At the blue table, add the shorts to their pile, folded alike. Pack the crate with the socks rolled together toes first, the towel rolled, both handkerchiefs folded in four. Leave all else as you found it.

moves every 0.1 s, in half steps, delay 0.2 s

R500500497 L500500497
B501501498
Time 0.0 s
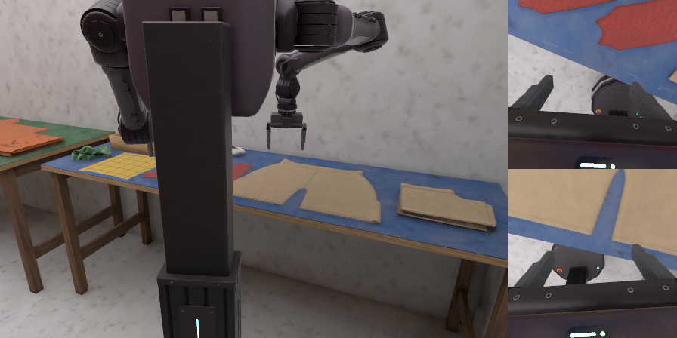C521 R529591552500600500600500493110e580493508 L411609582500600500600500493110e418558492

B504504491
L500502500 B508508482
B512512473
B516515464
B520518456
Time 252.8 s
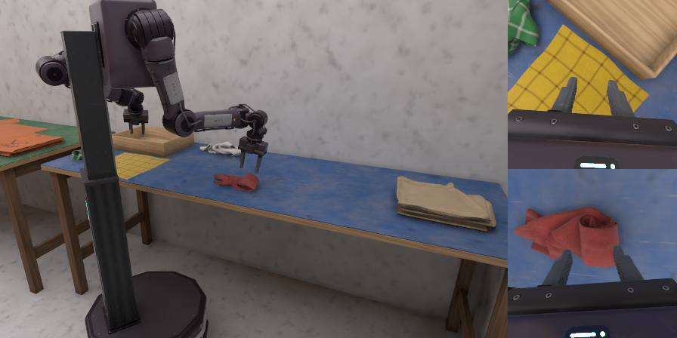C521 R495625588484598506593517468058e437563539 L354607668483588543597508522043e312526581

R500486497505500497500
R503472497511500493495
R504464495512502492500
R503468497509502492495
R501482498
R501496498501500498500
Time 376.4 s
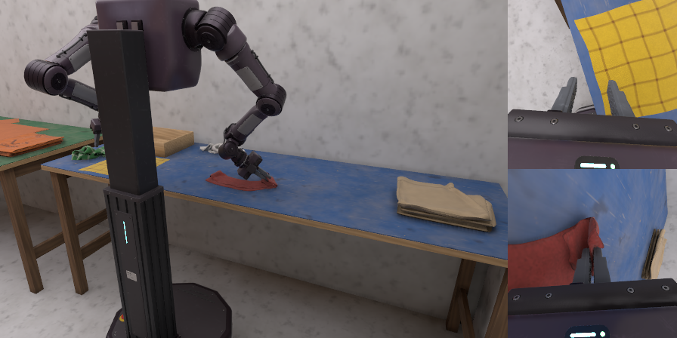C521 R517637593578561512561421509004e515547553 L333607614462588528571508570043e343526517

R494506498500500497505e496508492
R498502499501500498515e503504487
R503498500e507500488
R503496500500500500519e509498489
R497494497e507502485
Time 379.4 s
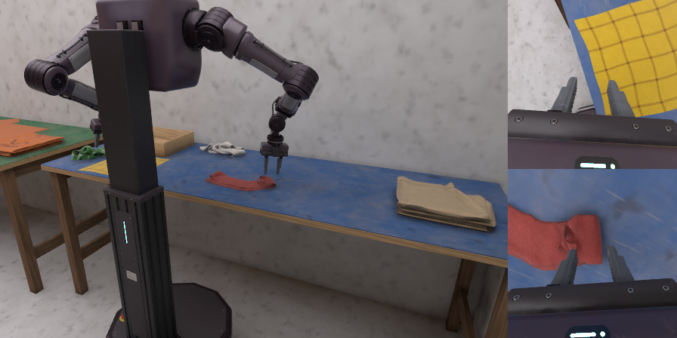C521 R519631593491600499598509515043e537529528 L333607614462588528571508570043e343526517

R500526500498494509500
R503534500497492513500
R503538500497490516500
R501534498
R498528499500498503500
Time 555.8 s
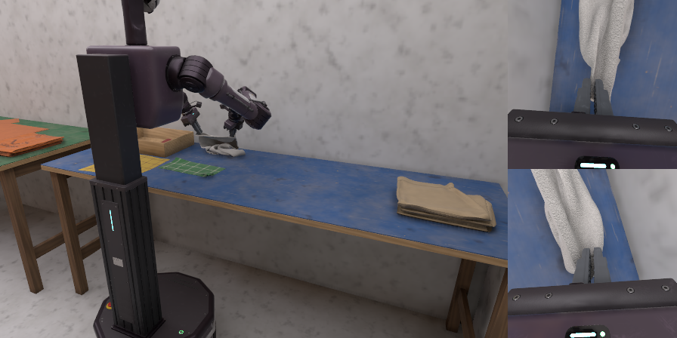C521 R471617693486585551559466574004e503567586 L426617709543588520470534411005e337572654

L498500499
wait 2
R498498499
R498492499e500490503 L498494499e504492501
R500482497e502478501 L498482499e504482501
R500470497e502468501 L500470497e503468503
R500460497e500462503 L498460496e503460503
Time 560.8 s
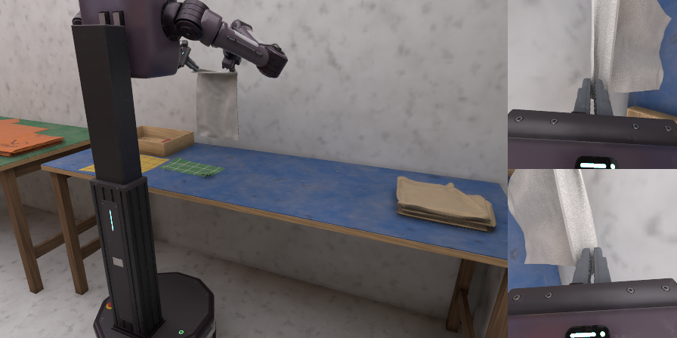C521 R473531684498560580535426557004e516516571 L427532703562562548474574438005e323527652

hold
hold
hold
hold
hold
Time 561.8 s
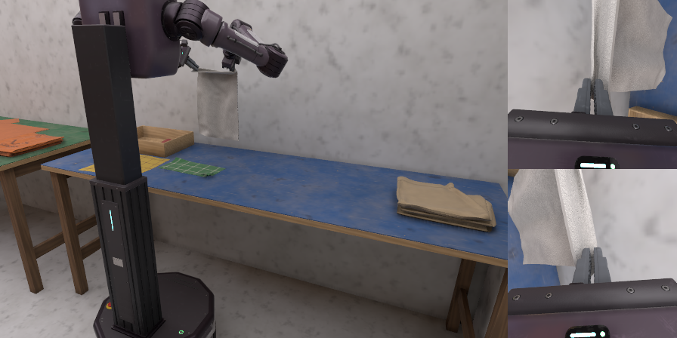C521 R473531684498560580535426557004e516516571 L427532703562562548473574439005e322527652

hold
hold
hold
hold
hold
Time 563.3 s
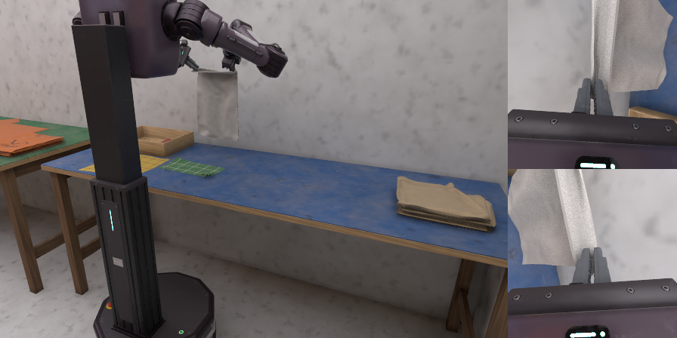C521 R473531684498560580535426557004e516516571 L427532703562562548473574439005e322527652

hold
hold
B499499500
B495494500
R505502497 B490486500
B485478500
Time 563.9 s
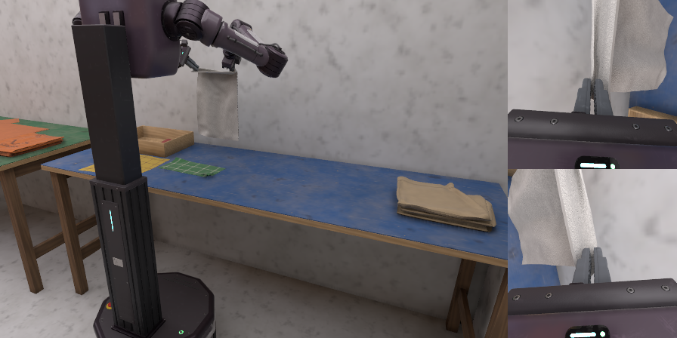C521 R473532684499561580534426557004e516516570 L428532702563562547473574438005e323527650

B480471500
B475464500
B471459500
B468454500
B465450500
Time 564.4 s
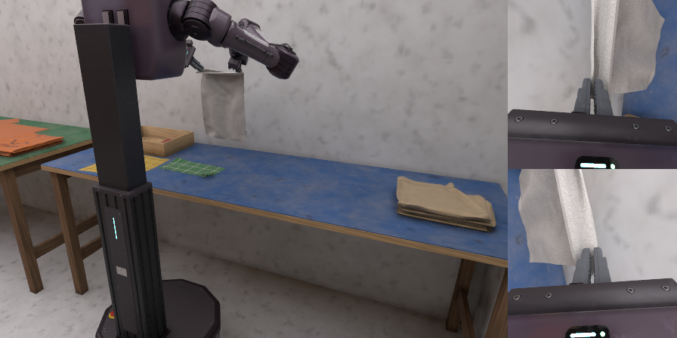C521 R484531666499560580534426557004e527516552 L439532684562562548473574439005e334527633

B463447500
B461445499
B461445499
B461445500
B463446500
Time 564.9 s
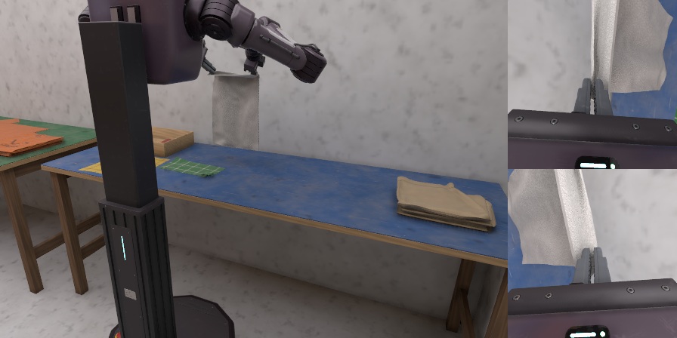C521 R503531634499560580535425557004e546516521 L458531653562562548473574439005e353527602

B464448500
B466452500
B469456500
B473462500
B477468500
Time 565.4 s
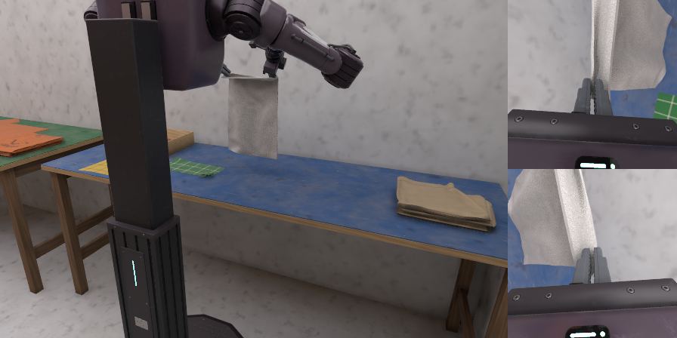C521 R521531605498560580535425557004e564516493 L476531624562562548473574439005e370527573

B482474500
B488481500
B493489500
hold
hold
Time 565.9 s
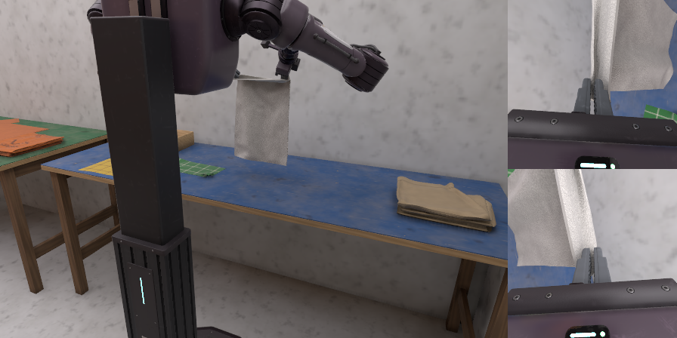C521 R530531592498560580535426557004e572516480 L484531611562562548473574439005e379527560

hold
hold
hold
hold
hold
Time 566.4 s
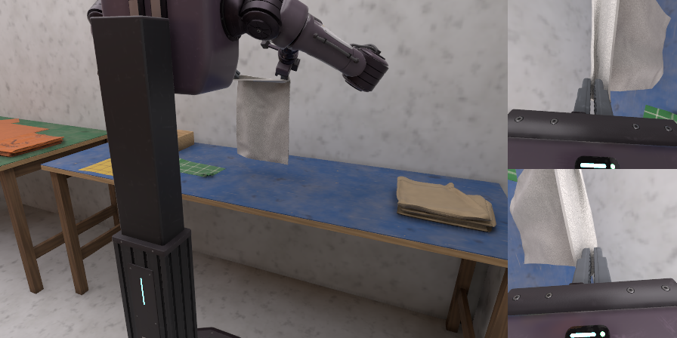C521 R529531593499560580535426557004e572516480 L484532611563562548473574439005e379527560

hold
R498500499500500500500 L498502499500500500500
hold
hold
R503502497
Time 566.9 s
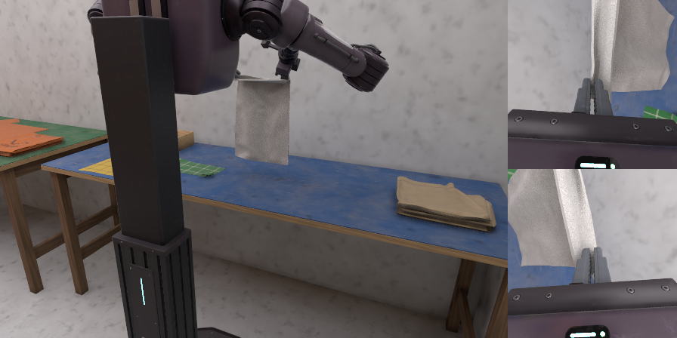C521 R529531593498560580535426557004e572516480 L484532611563562547473574439005e379527560

hold
hold
hold
hold
hold
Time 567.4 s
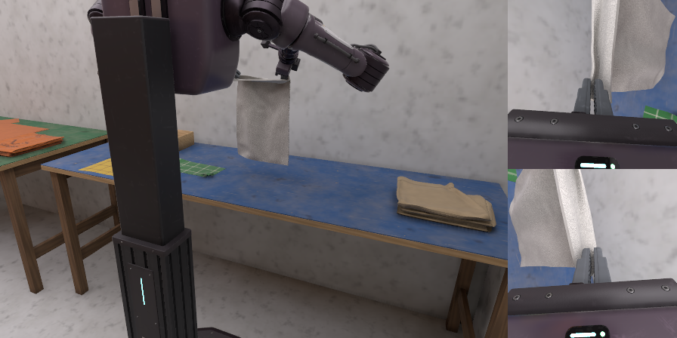C521 R529531592498560580535426557004e572516479 L484532611563562547473574439005e379527560

hold
hold
hold
hold
hold
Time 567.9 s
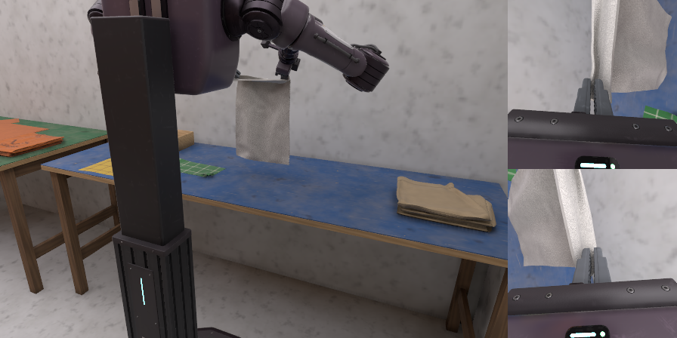C521 R529531592498560580535426557004e572516479 L484532611563562547473574439005e379527560

hold
hold
hold
hold
hold
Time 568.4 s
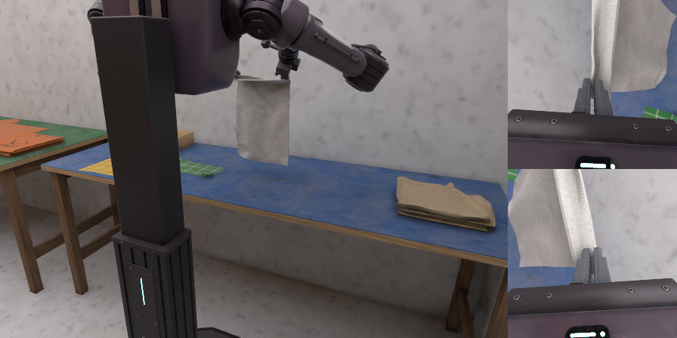C521 R529531592498560580535426557004e572516479 L484532611563562547473574439005e379527560

hold
hold
hold
hold
hold
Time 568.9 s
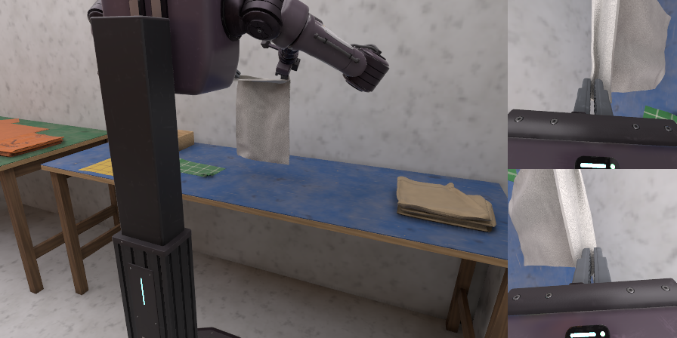C521 R529531592498560580535426557004e572516479 L484532611563562547473574439005e379527560

hold
hold
hold
hold
hold
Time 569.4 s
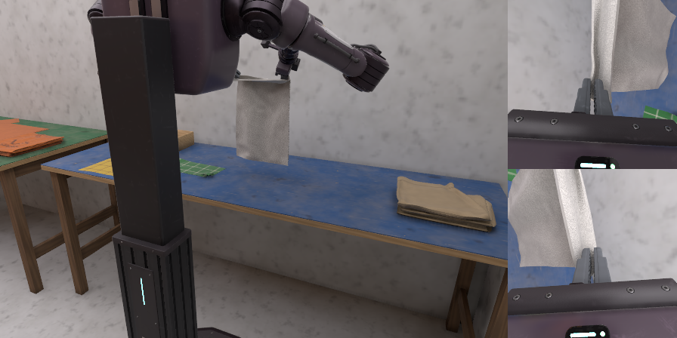C521 R529531592498560580535426557004e572516479 L484532611563562547473574439005e379527560

hold
hold
hold
hold
hold
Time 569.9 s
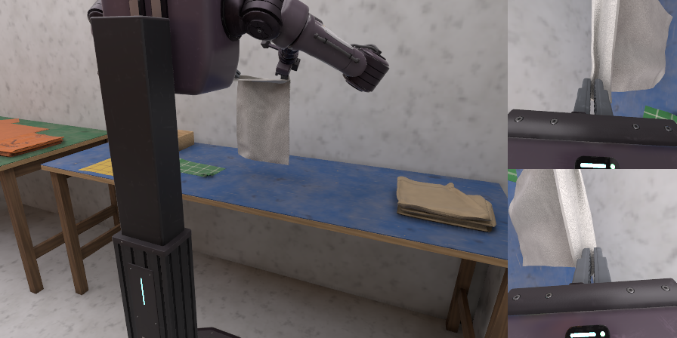C521 R529531592498560580535426557004e572516479 L484532611563562547473574439005e379527560

hold
hold
hold
hold
hold
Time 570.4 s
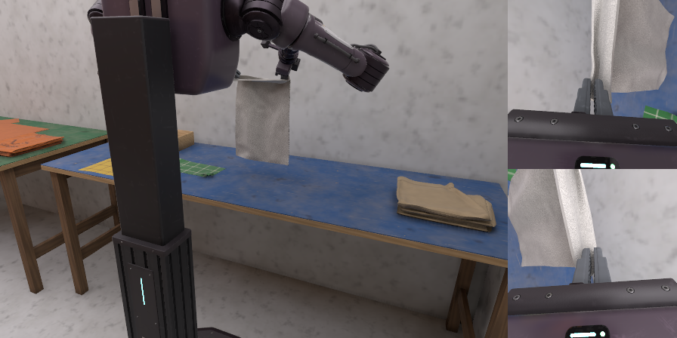C521 R529531592498560580535426557004e572516479 L484532611563562547473574439005e379527560

R494508479 L490506481
R485514459 L482512462
R476520441500500497500 L473520444
R471524432 L469524433
R472530433498500499500 L469528433
R474532440497500497500 L473530441
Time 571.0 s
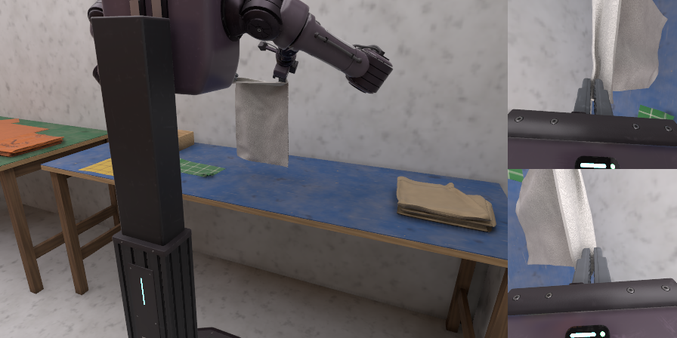C521 R525534583499560580534425557004e573517472 L480534602563562547473574439005e371529555

R478532448 L478530451
R482532456 L480530458502498501500
R484530463498500499500 L484532463
R487530469 L486532470
R490532474 L488530477
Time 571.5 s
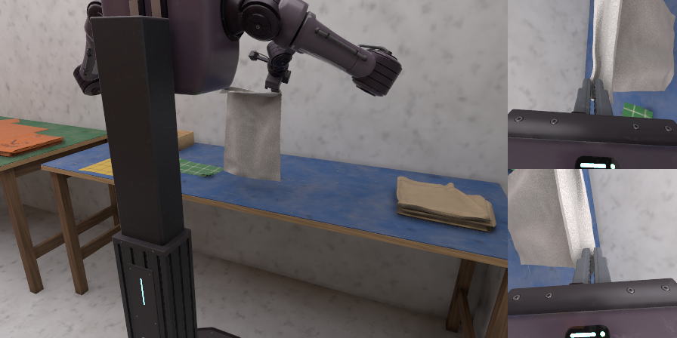C521 R518542569499561579533426558004e574517462 L474542588562562548473574439005e361529545

R494532482500498497500 L491530482
R496532489 L495532491
R500530497498500499500 L498532499
R505532507 L502532510500498500500
R509532518 L506532521499498502500
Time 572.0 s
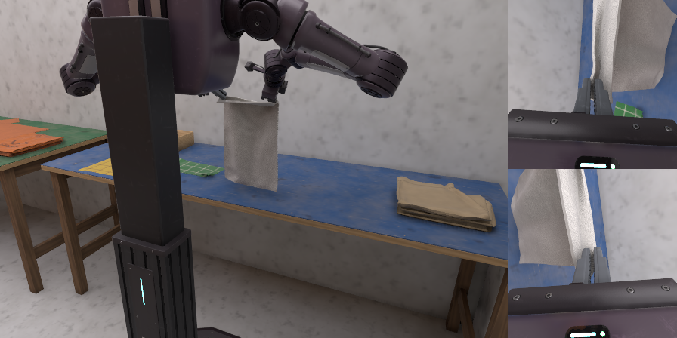C521 R516550564499562578532426559004e574517456 L472550583562562548473574439005e355529538

R513532529 L511532530
R516532537500500500500 L515532538
R518532541 L517532542500500500500
R520534542499500502500 L517532542
R519534539 L517532540
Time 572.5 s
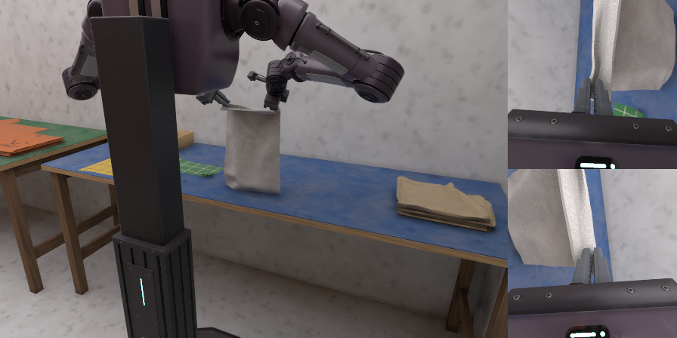C521 R519558572499563578532426559004e572521458 L476559591561563548473574438005e360533539

R516532537498500499500 L515534538499500502500
R515532536498500499500 L514534537
R515534533497500500500 L513534534497500500500
R515536533 L513534534
R515536533499500502500 L513536534499498502500
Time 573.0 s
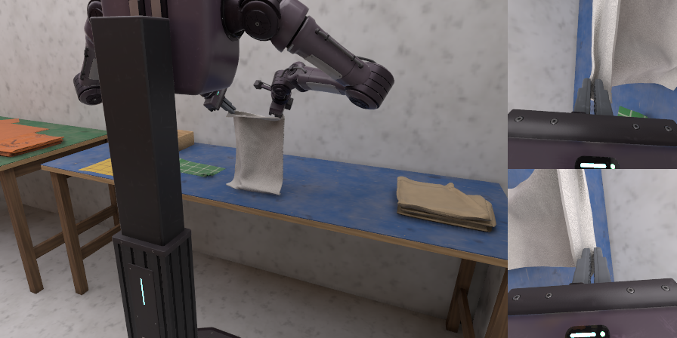C521 R524567583499564577533428561004e569525465 L480567602561564547472573437005e367537542

R516534534499500502500e491506526 L513534534499498502500
R516534534497500500500 L513536534499500502500
R515536533497500500500 L515536536497500500500
R515536533497500500500 L513536534
R515536533499500502500 L513536534499500502500
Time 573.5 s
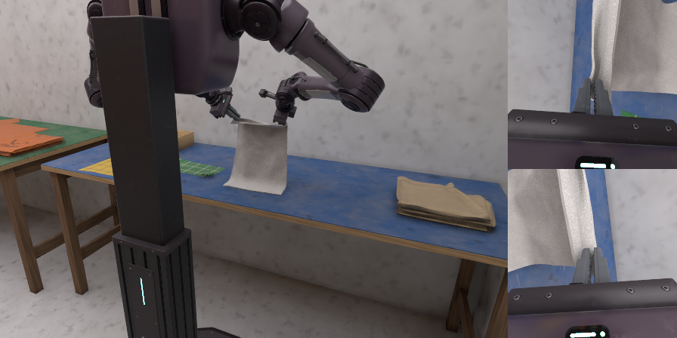C521 R528577592498566575533429562004e566528472 L484577611561565545472571435005e374539544

R515536533499500502500 L515536533497500503500
R517538532497500500500 L513536534
R516538534497500500500 L513536534499500502500
R515536533497500500500 L513538534497500500500
R516536534497500500500 L513538534497498500500
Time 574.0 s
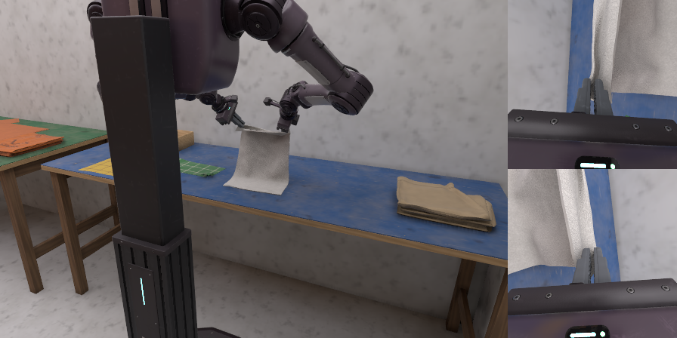C521 R532587602497567574534431564004e562531479 L488587621560567544471569434005e383541548

R516538534499500502500 L513538534499498502500
R515538533499500502500 L513538534497500503500
R515538533497500500500 L513538534
R516538534497502500500 L513538534499500502500
R516538534497502500500 L515538536499498502500
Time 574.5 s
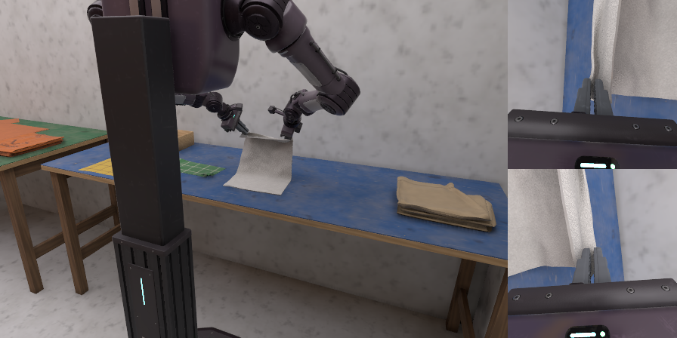C521 R536597612496569573535433565004e555533489 L493597631559569542470567432005e394540553

R516540534497500500500 L515540536496498502500
R516540534497500500500 L513540534
R515540533497500503500 L512538533499500502500
R512532526 L510532526499500502500
R509522515 L506522518
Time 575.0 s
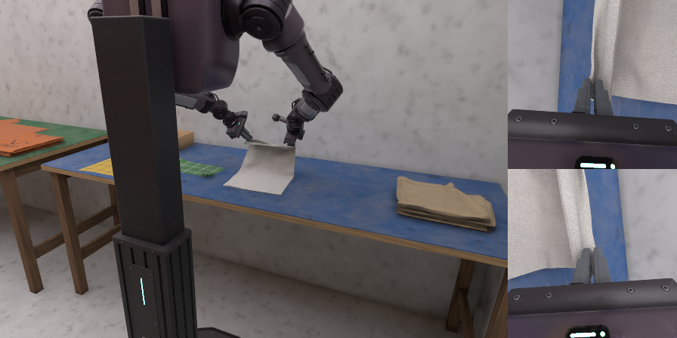C521 R541608622495570571536435567004e545532503 L497608641559570540470565430005e411535558

R503510505 L502510507
hold
R500500497498500499500
hold
hold
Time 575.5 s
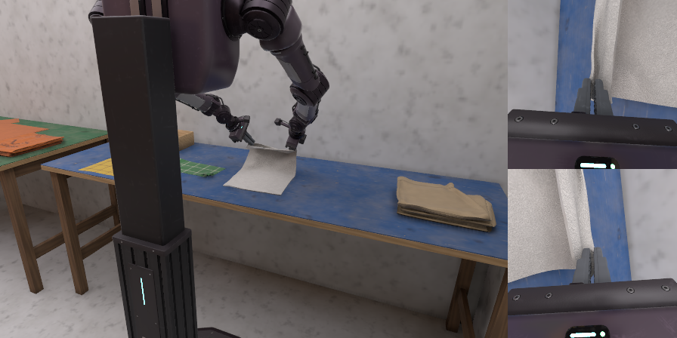C521 R542612625495571571536435567004e541530508 L499612644558571540470565430005e417532560

hold
hold
hold
R499500494
R498500493 L497500495 B501500500
R498500493 L495500493 B503500500
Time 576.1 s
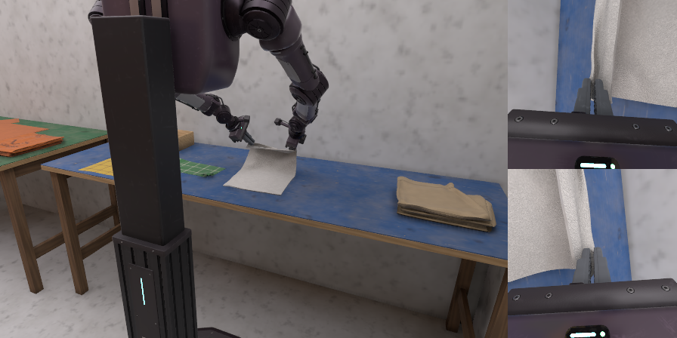C521 R542612625495571570536436568004e541530508 L499612644558571540470565430005e417532560

R498500490 L495500493 B504500500
R498502490 L495502491 B505500500
R497502487 L496502486 B506500500
R494500485 L493500486 B506500500
R494500482 L491500485 B507500500
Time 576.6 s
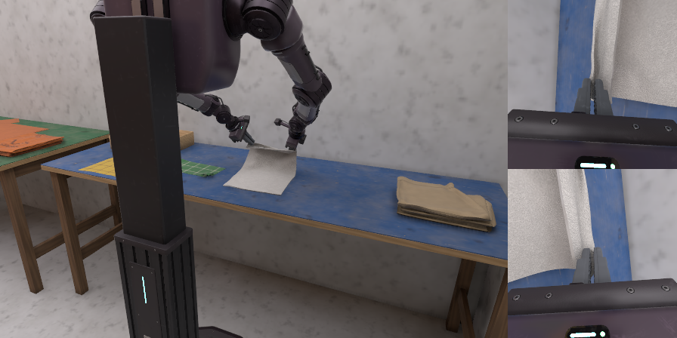C521 R542612625495571570536436568004e544531507 L499612644558571540470565430005e415534561

R494500482 L491500482 B508500500
R494500482 L491500482 B509500500
R494502479 L491502482 B510500500
R492500478 L491502477 B511500500
R492500478 L489500475 B512500500
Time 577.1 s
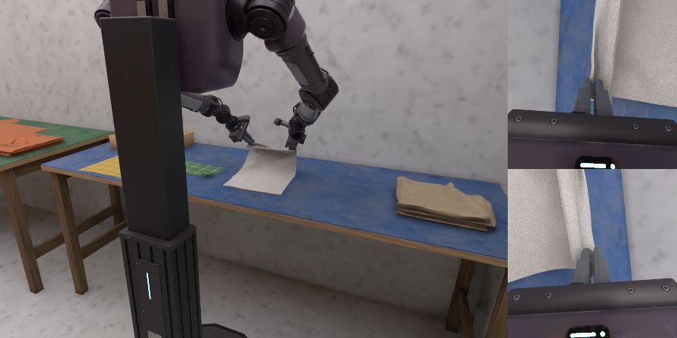C521 R542612625495571570536436568004e549534506 L499612644558571540470565430005e411538562

R492500475 L489500475 B512500500
R490500474 L489500475 B513500500
R489502473 L488502474 B514500501
R490502471 L488502474 B514500501
R487502471 L489502473 B514500500
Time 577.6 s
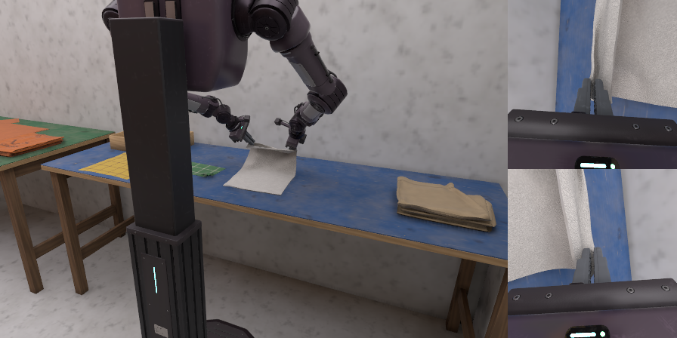C521 R542612625495571570536436568004e555536505 L498612644558571540470565430005e406541565

R489500470 L486500470 B515500500
R487500469 L486500470 B516500500
R489502470 L487502471 B516500500
R489502470 L487502469 B516501500
R488500467 L485500467 B517501500
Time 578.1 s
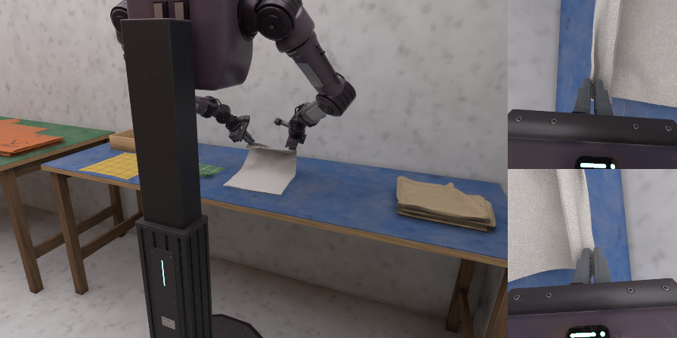C521 R542612625495571570536436568004e562537506 L499612644558571540470565430005e402543568

R485500467e515498479 L484500469 B517500500
R488502467 L487502469 B517500500
R490500468 L487502469 B517500500
R487502466 L487500469 B517500500
R487502466 L484502469 B517500501
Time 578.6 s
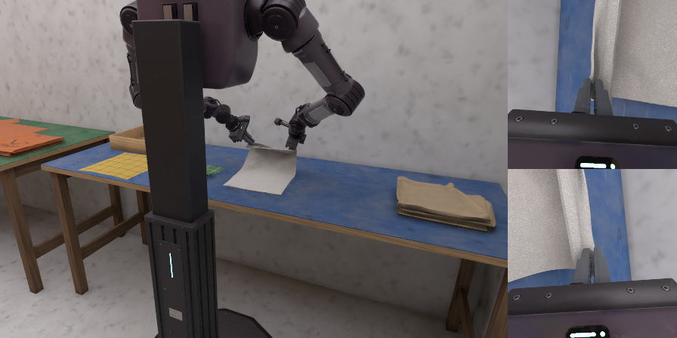C521 R542612626495571570536436568004e569537507 L499612644558571540470565430005e398545572

R487500469 L485500467 B517500501
R489502470 L485502467 B516500500
R487502469 L487502469 B516500500
R488500467 L487500471 B516500500
R489500470 L486502470 B516500500
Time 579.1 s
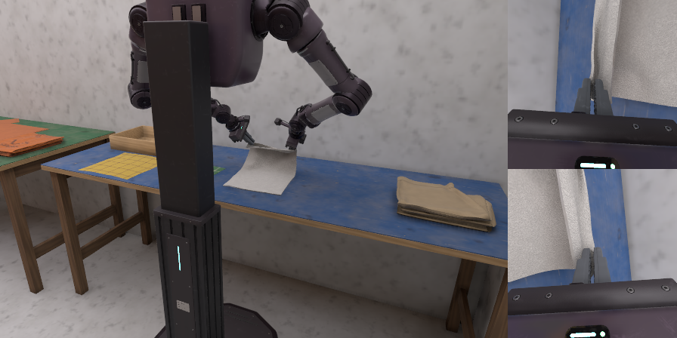C521 R542612626495571570536436568004e574537509 L499612644558571540470565430005e395545576

R489502470 L487502471 B515500500
R490502471 L487502471 B515500500
R487500471 L487500471 B515500500
R489502473 L489500473 B514500500
R490502474 L489502475 B513500500
